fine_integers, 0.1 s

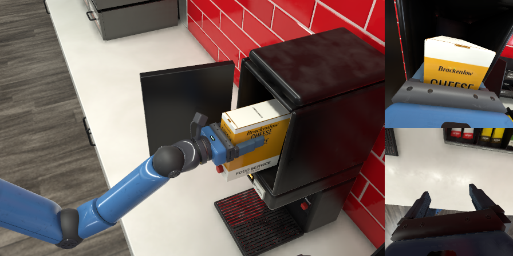R 683 -215 1143, 6 0 -100, 30 -95 2, 94. L 770 157 1354, 100 2 3, 2 -100 0, 70. Camera 370 -398 2008, 29 66 -69, 92 -40 0
68321,-21497,114267,30929,4813,920,9400,76997,15651,135437,-21736,-257,-22506,6952

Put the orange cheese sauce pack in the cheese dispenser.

68040,-21544,114441,30934,4815,959,9400,81940,15594,135958,-21520,-250,-22699,6072
